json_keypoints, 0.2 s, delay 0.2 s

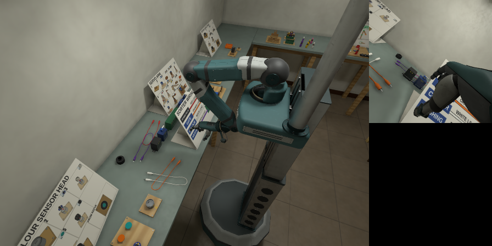R 350 21 168, 46 3 -89, 89 -2 46, 57, tips 15 -2 124, 16 95 125, 6 44 75. Base. Camera 119 798 1043, 27 -67 -70, -93 -37 0
{"arm": {"points": [295.2, 17.4, 274.1, 316.3, 21.5, 150.0, 384.5, 20.2, 185.3], "thumb": [15.3, -2.2, 124.3], "index": [15.7, 95.3, 125.1], "middle": [6.1, 43.8, 74.9]}, "base": [0.0, 0.0, 0.000]}

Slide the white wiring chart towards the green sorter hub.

{"arm": {"points": [363.5, -16.0, 349.5, 384.0, -19.2, 228.7, 430.0, -23.5, 246.9], "thumb": [15.4, 15.4, 107.3], "index": [16.2, 74.4, 107.6], "middle": [6.2, 43.8, 74.7]}}
